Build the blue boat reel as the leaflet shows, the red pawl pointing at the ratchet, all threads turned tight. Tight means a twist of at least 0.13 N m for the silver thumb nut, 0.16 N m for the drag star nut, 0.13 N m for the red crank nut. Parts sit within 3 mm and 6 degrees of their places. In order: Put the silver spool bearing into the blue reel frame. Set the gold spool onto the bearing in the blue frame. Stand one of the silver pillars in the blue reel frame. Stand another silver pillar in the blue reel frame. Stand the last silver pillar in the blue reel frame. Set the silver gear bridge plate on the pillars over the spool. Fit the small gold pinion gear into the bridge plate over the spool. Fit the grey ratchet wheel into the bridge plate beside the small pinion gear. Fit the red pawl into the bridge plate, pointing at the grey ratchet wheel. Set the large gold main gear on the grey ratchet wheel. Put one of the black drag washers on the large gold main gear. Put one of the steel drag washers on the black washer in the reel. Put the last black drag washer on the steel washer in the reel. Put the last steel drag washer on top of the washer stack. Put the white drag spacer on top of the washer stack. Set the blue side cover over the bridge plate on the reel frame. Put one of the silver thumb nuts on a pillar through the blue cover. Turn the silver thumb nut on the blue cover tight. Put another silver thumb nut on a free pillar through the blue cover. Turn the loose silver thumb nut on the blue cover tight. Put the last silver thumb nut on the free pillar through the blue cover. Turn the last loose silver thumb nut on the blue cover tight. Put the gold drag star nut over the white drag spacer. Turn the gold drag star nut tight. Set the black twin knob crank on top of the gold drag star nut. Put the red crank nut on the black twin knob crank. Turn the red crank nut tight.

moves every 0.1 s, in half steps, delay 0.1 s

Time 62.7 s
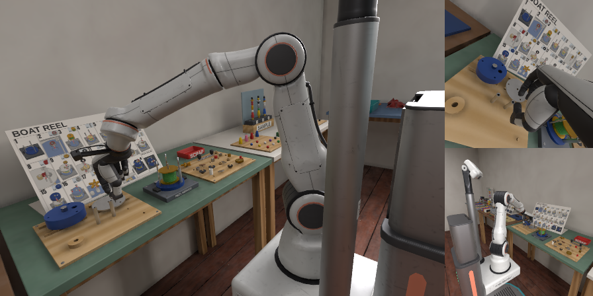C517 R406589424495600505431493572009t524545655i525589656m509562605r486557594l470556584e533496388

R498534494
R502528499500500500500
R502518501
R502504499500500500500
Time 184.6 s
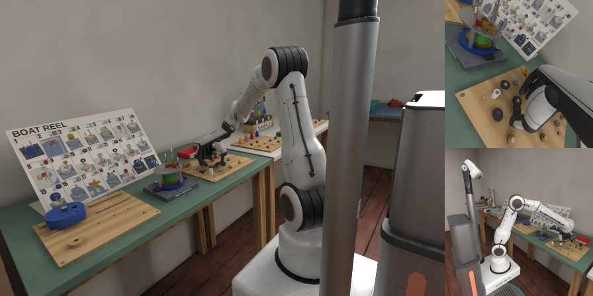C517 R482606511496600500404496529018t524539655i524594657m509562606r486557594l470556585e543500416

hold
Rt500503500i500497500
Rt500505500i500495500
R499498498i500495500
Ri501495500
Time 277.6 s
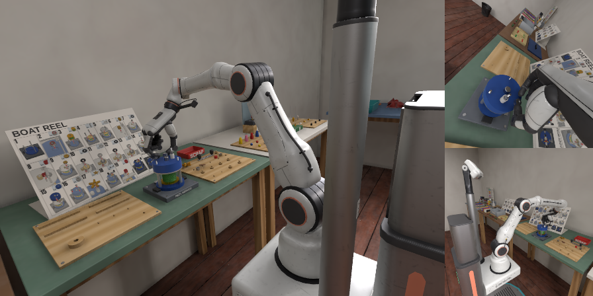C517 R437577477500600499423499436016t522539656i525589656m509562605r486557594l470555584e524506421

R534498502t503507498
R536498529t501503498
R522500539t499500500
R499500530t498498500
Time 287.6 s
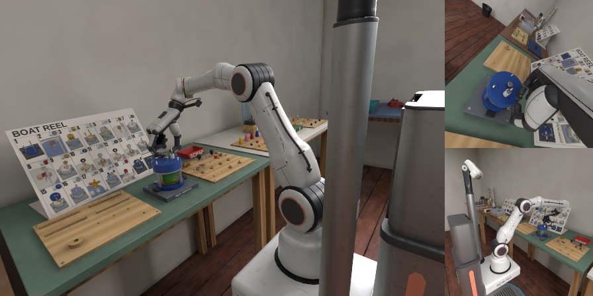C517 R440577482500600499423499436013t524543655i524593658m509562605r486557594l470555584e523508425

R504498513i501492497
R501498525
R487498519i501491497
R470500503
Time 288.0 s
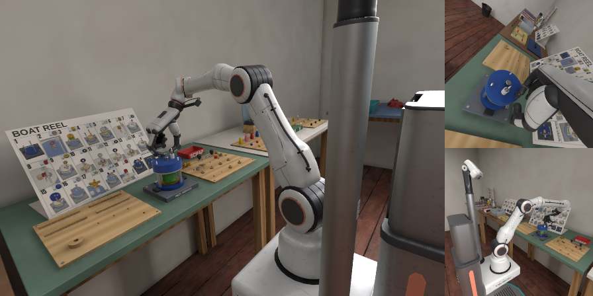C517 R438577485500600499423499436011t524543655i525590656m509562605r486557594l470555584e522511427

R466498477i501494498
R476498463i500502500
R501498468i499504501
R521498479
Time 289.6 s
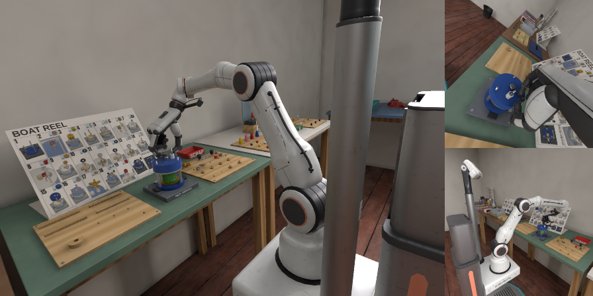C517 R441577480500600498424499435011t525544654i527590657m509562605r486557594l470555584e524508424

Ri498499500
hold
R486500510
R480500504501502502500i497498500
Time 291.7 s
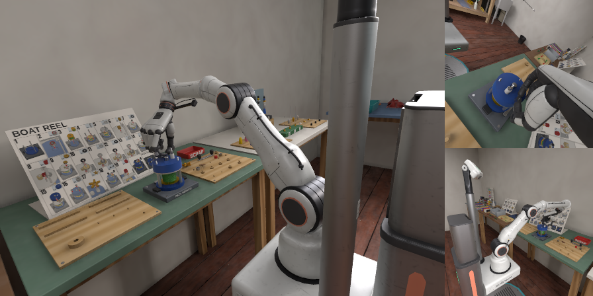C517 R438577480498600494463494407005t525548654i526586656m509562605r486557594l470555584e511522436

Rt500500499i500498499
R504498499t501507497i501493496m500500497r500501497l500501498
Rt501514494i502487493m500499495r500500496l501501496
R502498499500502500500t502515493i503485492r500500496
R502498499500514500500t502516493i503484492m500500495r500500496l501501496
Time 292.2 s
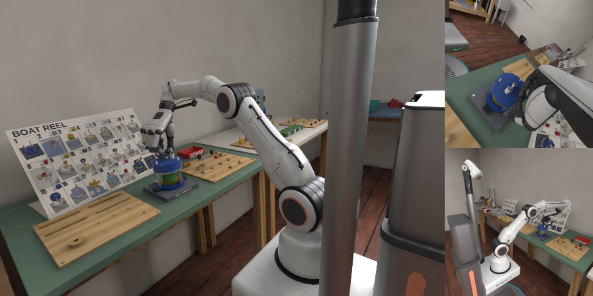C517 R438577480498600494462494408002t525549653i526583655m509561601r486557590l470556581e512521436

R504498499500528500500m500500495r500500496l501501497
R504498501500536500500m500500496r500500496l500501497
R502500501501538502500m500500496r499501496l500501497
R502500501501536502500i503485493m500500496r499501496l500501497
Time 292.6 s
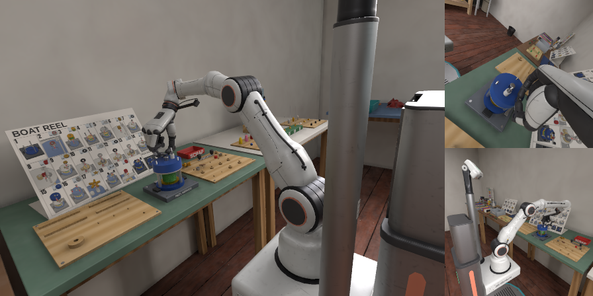C517 R438577480498600495441495419001t523550653i526583655m509562595r486557585l470558577e517515431

R504500499501536502500
R504500499501538502500m500501496r500501497l500501497
R504500501501538502500
R504500501501538502500
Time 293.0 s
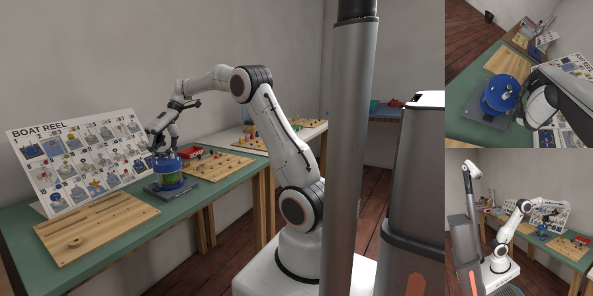C517 R438577480497600495422494438001t521550654i527582655m509562590r486558581l469559573e524508424

R504500501501536502500t507516493m500502499r500502498
R504500501501522502500
hold
hold
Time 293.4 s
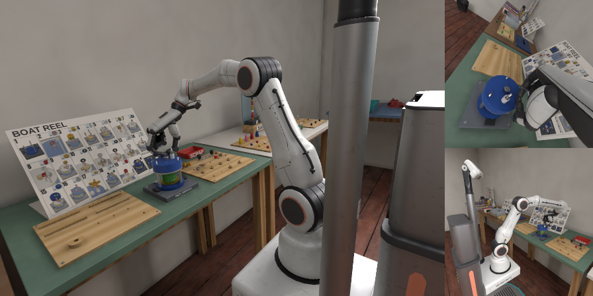C517 R438577480495600496413494452002t520550654i527582656m509564589r486560580l469559572e527505420

R504500499502510499500
R504500499502518499500
R504502499501520502500t509516492r499501500
R504502499501518502500
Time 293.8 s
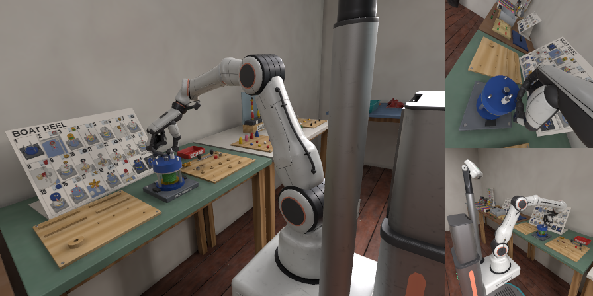C517 R438577480495600497408494460002t520550654i527582656m509564589r486560580l469559572e530503417

R504502499500512500500
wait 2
R504500499t508512494i501489495
Rt503504498i500496498
Rt500499500i500501500
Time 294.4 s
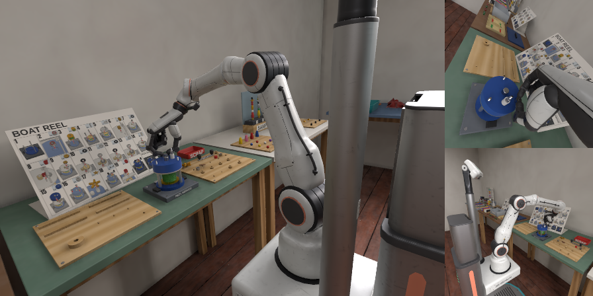C517 R438577480495600497407494465002t520550654i526582656m509564589r486561580l469559572e530502415

Rt500498500
Rt500498500i500502500
Rt500497500i500502500
Rt501496500i500505500m500499502r500499502l500499502
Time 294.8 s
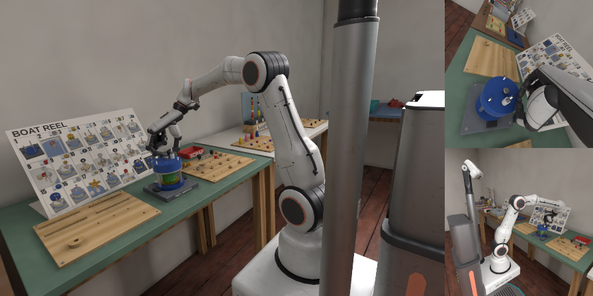C517 R438577480495600497406494465006t519548654i526585656m509564589r486561580l469559572e531502415

R502498499t503496501i499505501m500499508r500498506l500499504
Rt504498501m500499508r500498505l500498504
Rm499500509r500498509l502496505
Rt502500500i499500500m499499507l501498505
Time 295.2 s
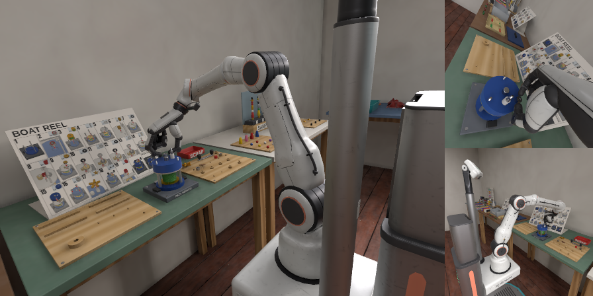C517 R438577480495600497406494465012t523544655i525590657m509563597r486558585l469557577e531502415

Rm500499506r500499506l501500503
Rm500499504r500500503l501500502
Rr500500502l501500503
R502496499
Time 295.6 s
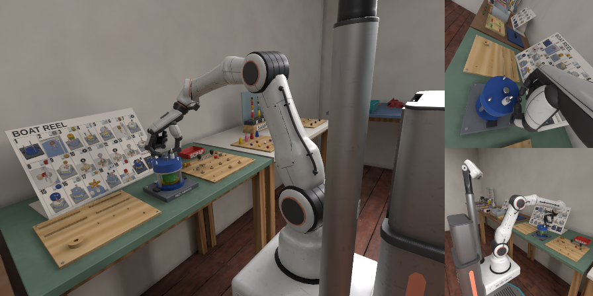C517 R438577480495600497406494465011t524544654i525590657m509561604r486557593l470555582e531502415

R502484499r500500501l500500502
R504472501
R511466509500508500500i500499500l500500501
R520470523500518500500
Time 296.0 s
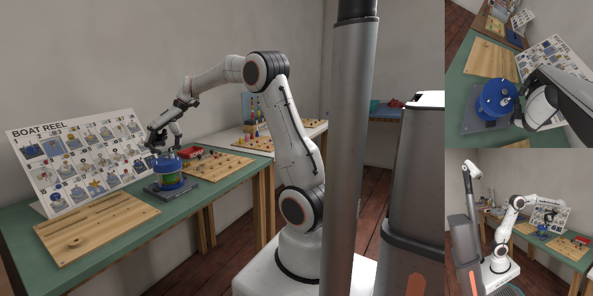C517 R439573481495600497406494467011t524544654i525590657m509561605r486557594l470555584e531502415

R534484544500534500500
R551496564500548500500
R561506576502556499500
R564514579502560499500
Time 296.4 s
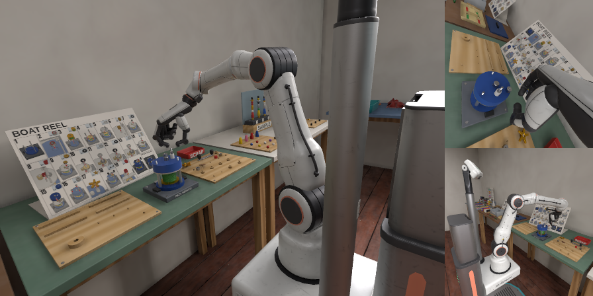C517 R449572494495600498400495499011t524544654i525590657m509561605r486557594l470555584e537500412

R562520580502560499500
R562522580502560499500
R562528580504560499500
R561528578503558497500
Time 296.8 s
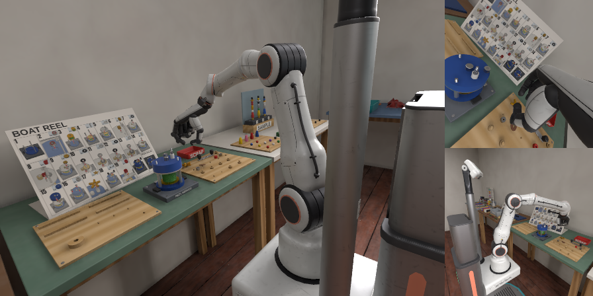C517 R461577511495600499410496543011t524544654i525590657m509561605r486557594l470555584e540498410

R561530578503560497500
R559532578504560499500
R559534576504558499500
R559536576503556497500
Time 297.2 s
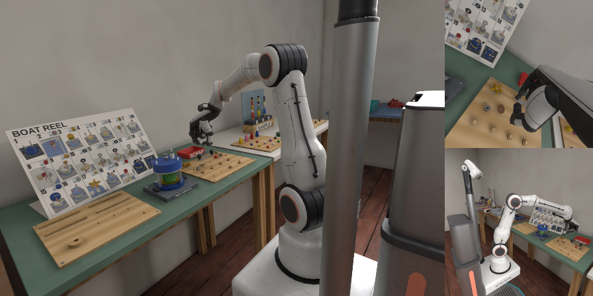C517 R474584528496600501437497577011t524544654i525590657m509561605r486557594l470555584e541499412

R559540576503556497500
R556538575503556497500
R556540573503554497500
R549542565503548497500
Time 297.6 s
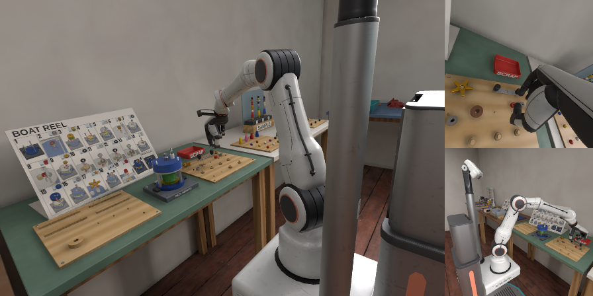C517 R487593545497600501474498597011t524544654i525590657m509561605r486557594l470555584e538502420

R535538548503538497500
R522532531503524497500
R510516514503512497500
R505504503
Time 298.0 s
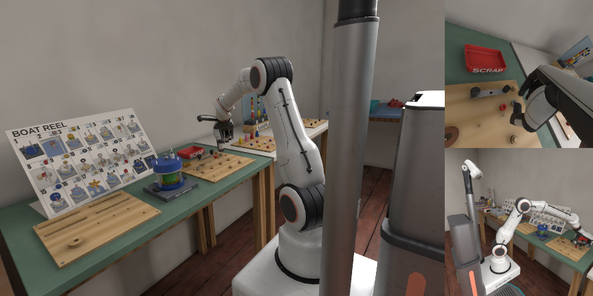C517 R493600553499600502494498600011t524544654i525590657m509561605r486557594l470555584e536506426

R501498498
hold
hold
hold
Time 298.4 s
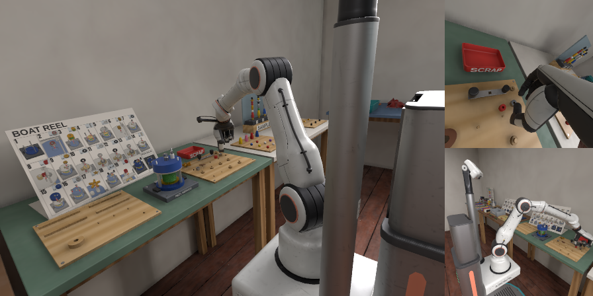C517 R493600553499600503494497600011t524544654i525590657m509561605r486557594l470555584e536506426

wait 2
R501514498
R501528496
R501534496
R501526498
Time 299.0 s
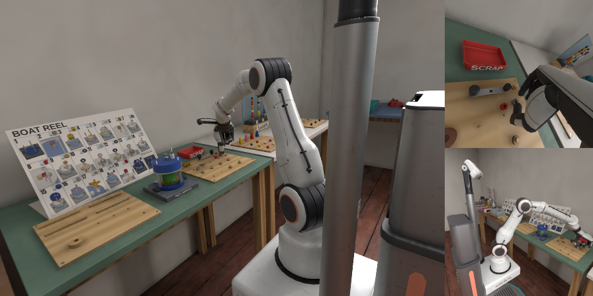C517 R493604552500600503494497600011t524544654i525590657m509561605r486557594l470555584e535506427

R501514498
hold
hold
Rt500502500i500497500
R502498499t500505500i500495500
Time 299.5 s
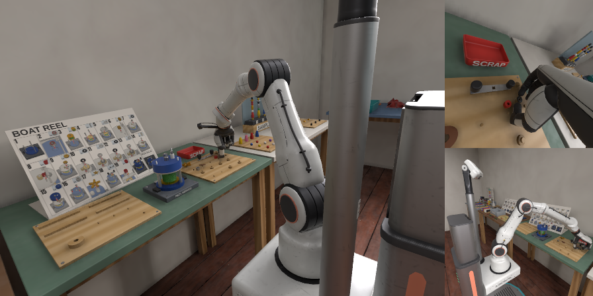C517 R493607552499600503494497600011t524544654i525590657m509561605r486557594l470555584e535507428

Ri501495500
Ri501494499
Rt500502500i501494499
Rt500499499i500498499
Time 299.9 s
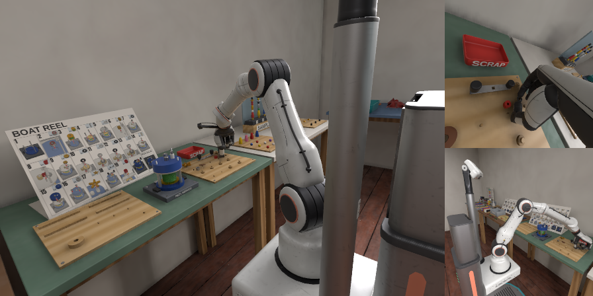C517 R493607553499600503494497600004t524548655i526584657m509561605r486557594l470555584e535507428

Rt501502498i500498498m500500497r500501497l501501497
Rt501505497i500496497m500500495r500500496l501501496
Rt501505498r500500496
Rt501505499i501495499m500500495r500500496l501501496
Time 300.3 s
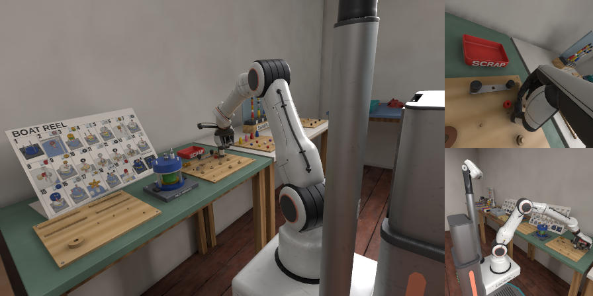C517 R493607553499600503494497600003t524548653i526583656m509562601r486557591l470556581e535507428

Rm500500496r500500496
Rt501505499m500500496r500501496l500501497
Rt501506498i501494497m500500496r500501496l500501497
R501496498m500500496r500501496l500501497
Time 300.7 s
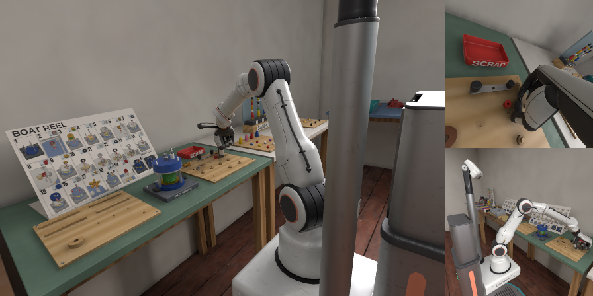C517 R493607553499600503494497600003t524548654i526583657m509562596r486558586l470558577e535507428

R501482498m500500496r500501496l500501497
R499466496i501494498m500501497r499501496l500501497
R495446489500496500500
R489434478500494500500m500502498r499502498
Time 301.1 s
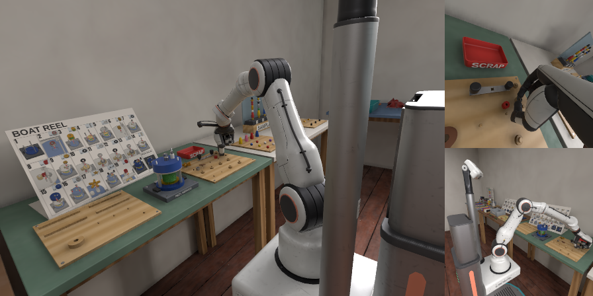C517 R492603552499600503494497600003t524549654i526583657m509562591r486559581l469559573e536505426

R478422461500488500500
R466422443500482500500
R458428429498478501500
R453434420498476501500
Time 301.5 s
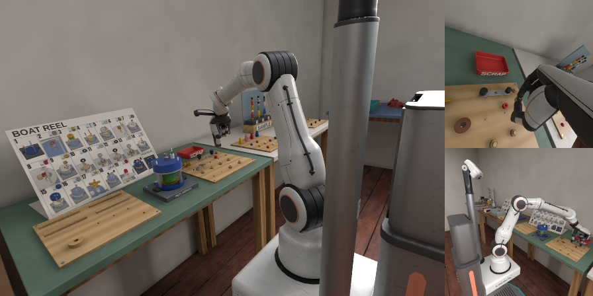C517 R487587543499600503483496598004t524549654i526583657m509564589r485560580l469559573e539500415

R452442418498476501500
R450450417498474501500
R449454415498472501500
R449458413498474501500
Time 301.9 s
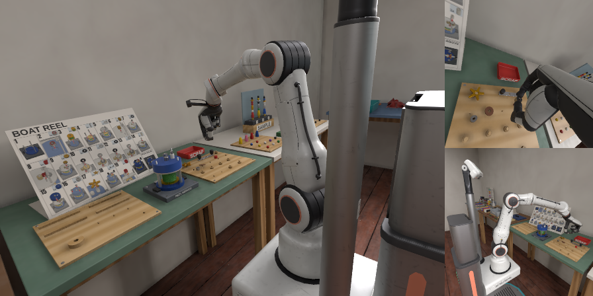C517 R476575525499600504465496594004t524549654i526583657m509564589r485560580l469559573e542497403

R446460410496472501500
R445466408496472501500
R446470410498472501500
R446474410498472501500
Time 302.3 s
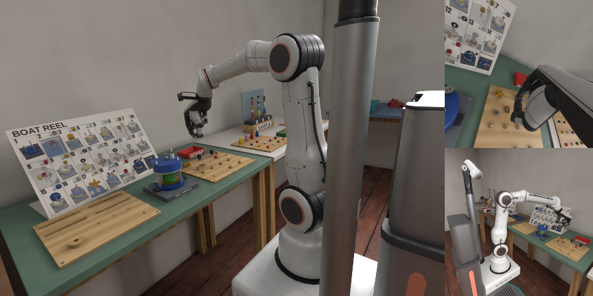C517 R464567506498600503447496585004t524549654i526583657m509564589r485560580l469559573e546495393

R443476409496470501500
R445482408496470501500
R444488406496472501500
R444492406496472501500
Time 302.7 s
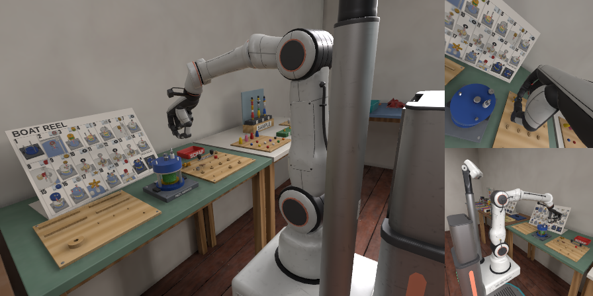C517 R452562487498600503430497571004t524549654i526583657m509564589r485560580l469559573e550495388

R443504407496470501500
R444516410498470501500
R454530424499476502500
R466540441497482503500
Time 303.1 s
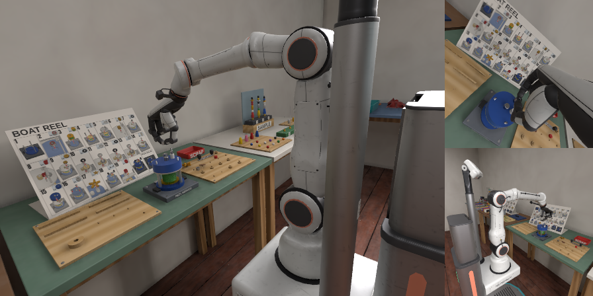C517 R440564467498600502416497555004t524549654i526583657m509564589r485560580l469559573e551495386

R481548464496490501500
R491544484498496501500
R499526496
hold
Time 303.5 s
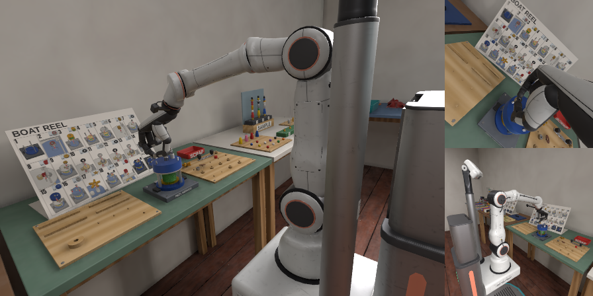C517 R436573460498600501413498549004t524549654i526583657m509564589r485560580l469559573e550495387

hold
hold
R500500500
hold
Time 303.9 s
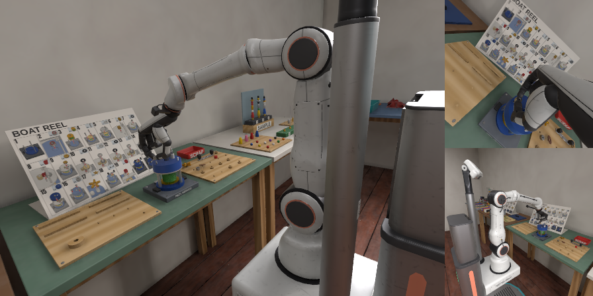C517 R436573461497600501413497549004t524549654i526583657m509564589r485560580l469559573e550495387

hold
R502498499
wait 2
R502500501
R501504502503500497500
R499508502
R498510501501500498500
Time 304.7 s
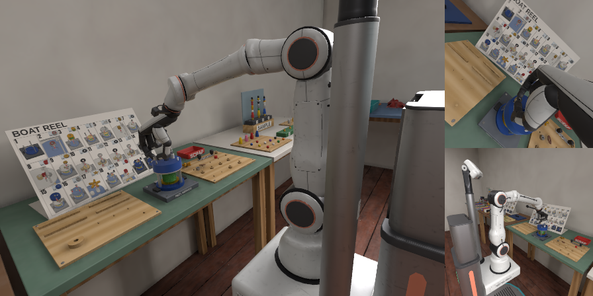C517 R436574461499600502413498549004t524549654i526583657m509564589r485560580l469559573e550495387

R502510499
R502510499
R502508501
hold
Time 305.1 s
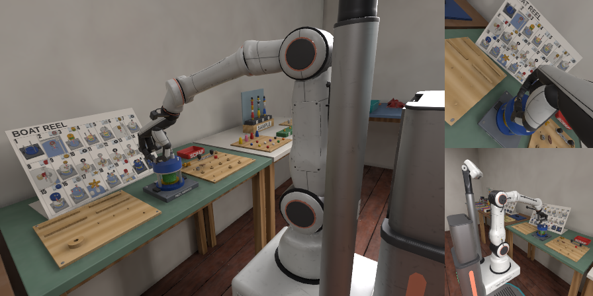C517 R435577461499600502413498549004t524549654i526583657m509564589r485560580l469559573e549495388

hold
R502498499
hold
Rt501503499i501497498
Rt500499500i500499500
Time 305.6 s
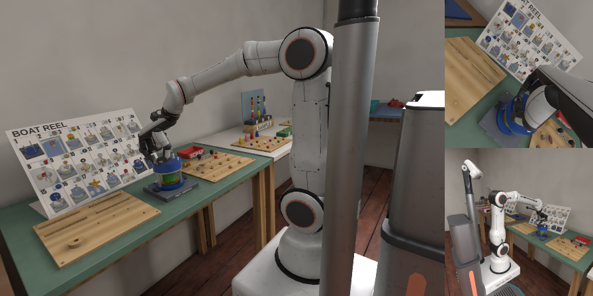C517 R435577461499600502413498549004t524549654i526583657m509564589r485560580l469559573e549495388

Ri500501500
Rt500498500i500502500
Rt500498500i500502500
Rt500497500i499503500
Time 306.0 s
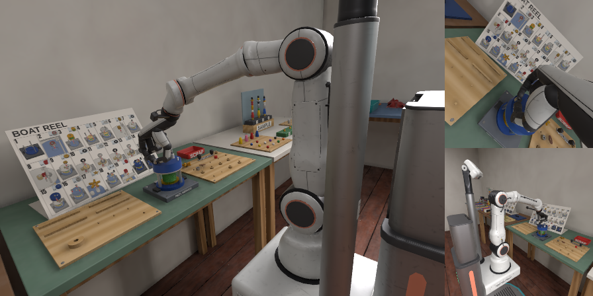C517 R435577461499600502413498549007t524546654i526585657m509564589r485560580l469559573e549495388

Rt500496500i499505500m500499506r500500504l501498503
Rt500498500i499504499m500499508r500498505l501496505
Rm500500508r501496506l501497508
Rm500500508r500498507l500499505
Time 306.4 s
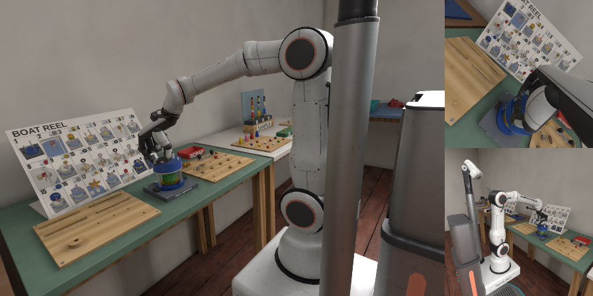C517 R435577461499600502413498549012t524543654i525590656m509563597r486558585l469556578e549495388

R509500489498500501500m500500503r500499506l501500503
R520502471494500500500m500500503r500501505l501500502
R522500477m500500503r500500503l501500502
R511500501498498499500r500500503l500500503
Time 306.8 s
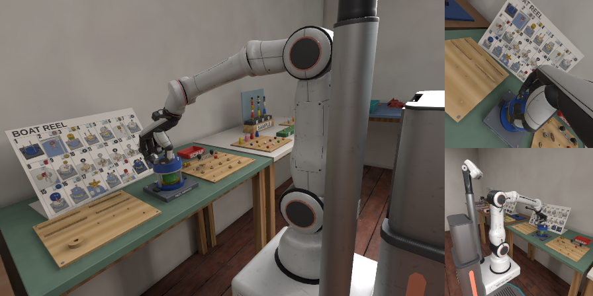C517 R438577458499600500413499549016t524543654i523597658m509563602r486557592l470556582e552495386

R511502515i501491497m500499503
R522502518498500499500i501490497
R519500521i501491497
R499500532i502489497
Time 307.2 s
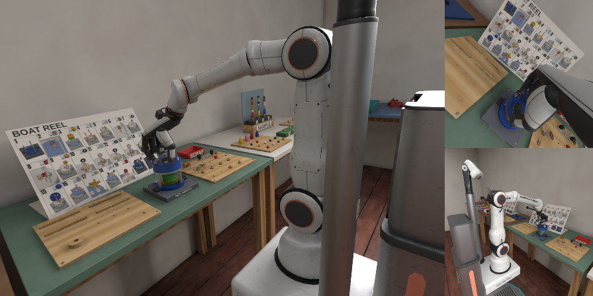C517 R440577462500600499413501549013t524543654i524593657m509562605r486557594l469556584e551495387

R476500530
R460500518i500498499
R466500498i499503501
R487498479i499504501
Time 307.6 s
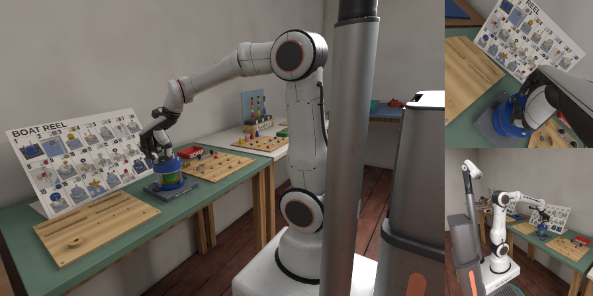C517 R434578465501600498413501549012t522541655i525586655m509562605r486557594l469556584e545495392

R493498469t503503500
R479498471t505504500
R482498474t506506499
R501498470t505509498
